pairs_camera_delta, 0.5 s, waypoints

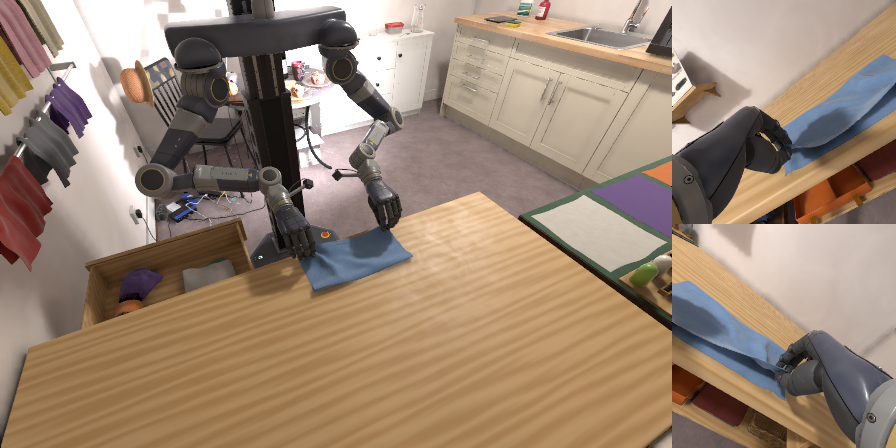R -76 79 868, 27 93 26, 41 14 -90, 0, tips 16 43 123, 21 57 125, 4 56 125, -12 52 122, -28 53 109. L 140 7 936, 19 96 23, -29 -17 94, 0, tips 15 -43 122, 20 -56 124, 4 -58 124, -13 -54 122, -28 -56 109. Base. Camera 1449, -3 -74 -67

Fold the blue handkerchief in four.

R: position x=-3 y=+1 z=+9 rotation rx=-0.4 ry=+0.2 rz=+0.7 thumb thumb_x=+0 thumb_y=+6 thumb_z=-2 index index_x=-1 index_y=-5 index_z=-2 middle middle_x=+0 middle_y=-2 middle_z=-1 ring ring_x=+0 ring_y=+0 ring_z=+0 little little_x=+0 little_y=+0 little_z=+0 | L: position x=-3 y=+1 z=+8 rotation rx=+0.1 ry=+0.0 rz=-0.8 thumb thumb_x=+1 thumb_y=-3 thumb_z=-1 index index_x=+0 index_y=+3 index_z=-1 middle middle_x=+0 middle_y=+0 middle_z=+0 ring ring_x=+0 ring_y=+0 ring_z=+0 little little_x=+0 little_y=+0 little_z=+0 | base forward=+0 left=+0 turn_left=+0.0
